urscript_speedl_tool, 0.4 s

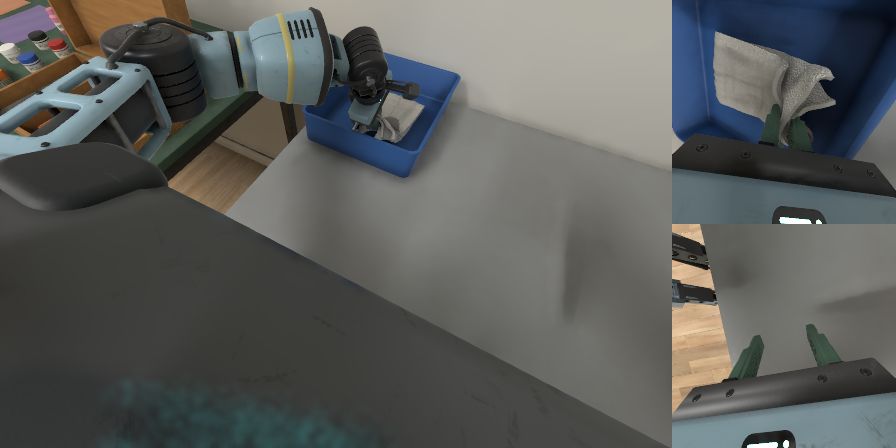R 432 341 -6, -36 91 20, 47 -1 88, 60. L 98 432 543, 24 89 38, -45 45 -77, 12. Base. Head 29 60. Camera 504, 0 87 50, 100 0 0

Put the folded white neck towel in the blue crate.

speedl(in_tool([0.000, 0.000, 0.000, 0.00, 0.00, 0.00]), a=5) # right
rq_move(115) # right
speedl(in_tool([0.002, 0.011, 0.015, -0.02, 0.00, 0.00]), a=5) # left
rq_move(241) # left
set_base([0.000, 0.000, 0.000])
set_head([0.00, 0.00])
